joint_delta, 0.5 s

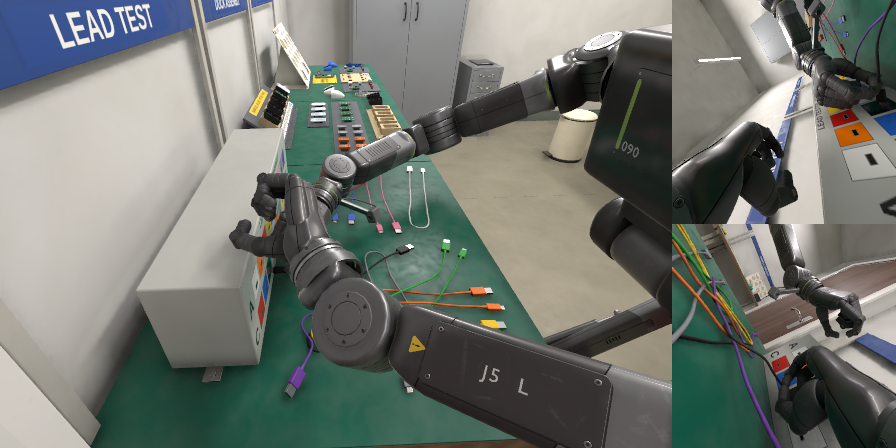R joints 65 24 -67 68 128 -26 -99, 646 20 33, 55 47 -69, 0 83 56, 0, tips 18 42 106, 19 53 107, 6 46 62, -10 44 56, -23 42 51. L joints 85 43 -91 79 30 30 -20, 675 92 201, 90 -42 -6, 39 87 -32, 9, tips 18 -30 107, 18 -64 108, 6 -44 74, -10 -41 66, -21 -39 59. Torso joints 221. Base. Camera 570 463 431, -2 -83 -56, -100 4 -2

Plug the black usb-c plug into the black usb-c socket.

R456477582462537463425501t505528474i507471475m500500500r500500500l501500500 L500498499497500501501499t500499500i500501499m500500500r500500500l500500500 B500500500
